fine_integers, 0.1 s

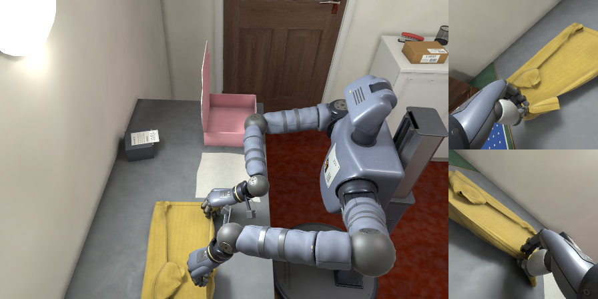R 527 151 831, 28 2 -96, 96 8 28, 1, tips 15 42 123, 20 57 125, 4 58 124, -13 53 122, -28 55 109. L 502 405 922, -19 -2 -98, -98 -8 19, 0, tips 15 -46 122, 21 -58 126, 4 -52 123, -12 -51 122, -27 -53 109. Base. Camera 411 864 1879, 7 -71 -70, -99 -11 1
52667,15102,83078,19836,21541,3098,51,1492,4164,12252,2034,5661,12486,374,5767,12427,-1279,5328,12183,-2786,5496,10920,50226,40537,92230,22018,-20209,-1948,0,1471,-4552,12179,2101,-5761,12597,395,-5229,12346,-1241,-5073,12170,-2720,-5261,10918,0,0,0

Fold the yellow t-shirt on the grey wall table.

52869,15146,83640,20083,21802,2675,0,1698,5318,11842,1999,4866,12193,404,5509,12317,-1278,5271,12180,-2779,5491,10921,51368,40676,92513,21939,-20124,-2165,0,1646,-5516,11749,2035,-4739,12239,405,-5121,12293,-1241,-5153,12170,-2715,-5256,10919,17,0,0
